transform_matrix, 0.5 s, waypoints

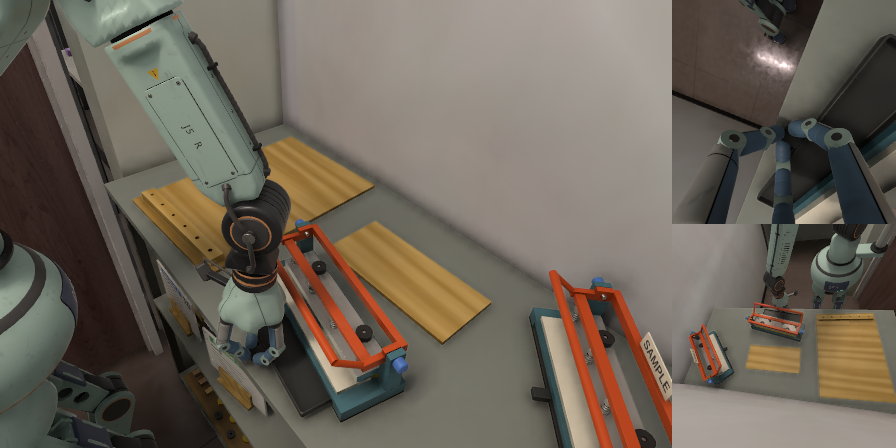R 271 -323 22, -14 2 -99, 98 -15 -14, 10, tips 0 -8 144, 14 6 146, -14 7 146. Base. Camera 97 -720 614, 50 59 -63, 77 -63 3
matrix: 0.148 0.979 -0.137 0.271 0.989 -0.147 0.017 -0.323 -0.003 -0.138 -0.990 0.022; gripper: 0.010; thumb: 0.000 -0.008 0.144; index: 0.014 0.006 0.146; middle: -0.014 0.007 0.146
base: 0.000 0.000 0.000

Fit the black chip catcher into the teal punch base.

matrix: 0.172 0.985 -0.010 0.280 0.985 -0.172 -0.008 -0.323 -0.009 -0.009 -1.000 0.019; gripper: 0.000; thumb: 0.000 -0.007 0.144; index: -0.004 0.002 0.136; middle: 0.005 0.002 0.135
